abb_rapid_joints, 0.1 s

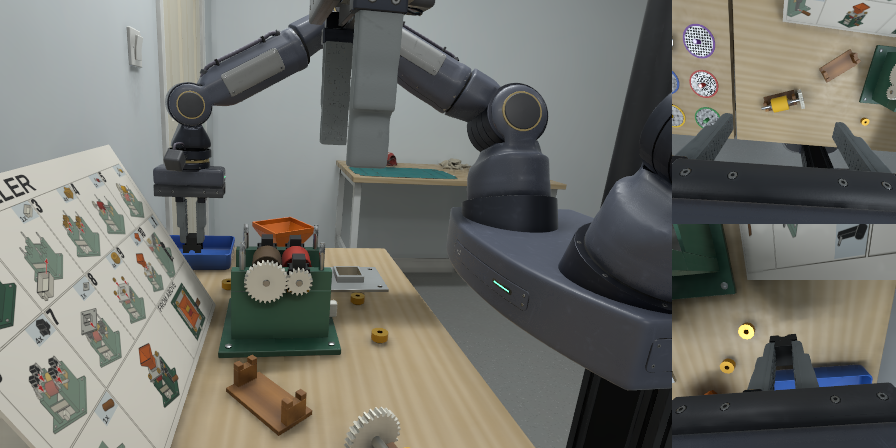R joints 4 60 6 63 -30 60 -75, 616 -209 105, 0 0 -100, 100 -1 0, 17. L joints -1 14 1 95 -21 73 8, 438 269 325, 0 0 -100, 0 -100 0, 110. Torso joints 529. Base. Camera 490 553 345, -16 -95 -27, -99 15 6
T_ROB_R: MoveAbsJ [3.9,59.8,6.4,63.2,-29.7,60.4,-74.7], vmax, fine, tool0;
T_ROB_R: g_MoveTo 16.8;
T_ROB_L: MoveAbsJ [-1.0,13.7,1.0,94.8,-21.2,73.3,8.5], vmax, fine, tool0;
T_ROB_L: g_MoveTo 110.0;
Set_torso [528.8];
Set_base [0.0,0.0,0.0];

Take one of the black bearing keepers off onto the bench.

T_ROB_R: MoveAbsJ [5.4,64.8,5.5,61.9,-30.7,55.9,-74.7], vmax, fine, tool0;
T_ROB_R: g_MoveTo 0.0;
